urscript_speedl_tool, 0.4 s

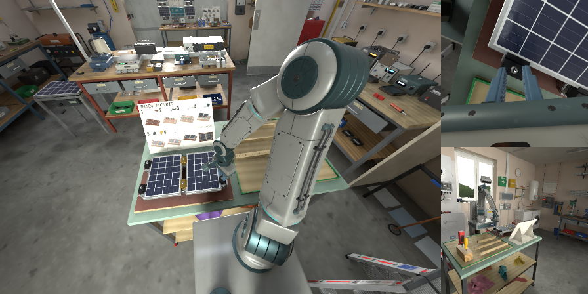R 11 628 354, -3 100 -2, -63 0 78, 22. Base. Camera 738, 0 76 65, 100 0 0

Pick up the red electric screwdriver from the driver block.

speedl(in_tool([-0.208, -0.019, -0.083, -0.03, 0.06, 0.72]), a=5)
rq_move(199)
set_base([0.000, 0.000, 0.000])
